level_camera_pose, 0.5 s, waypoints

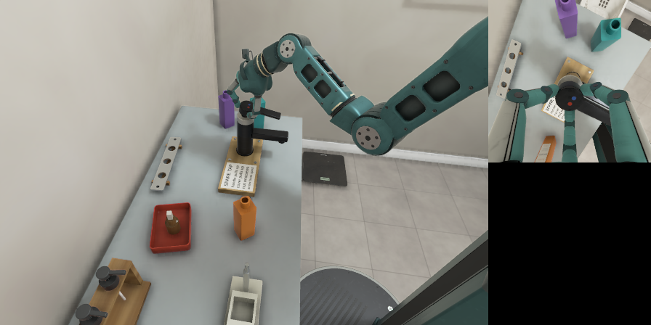R 18 502 718, -15 96 23, 96 20 -18, 38, tips 0 -28 151, 24 14 152, -23 13 151. Base. Camera 713, 1 72 69, 100 -1 0
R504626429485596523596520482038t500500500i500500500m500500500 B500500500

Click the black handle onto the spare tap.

R504626431485596523596519482024t500531483i462475471m536479474
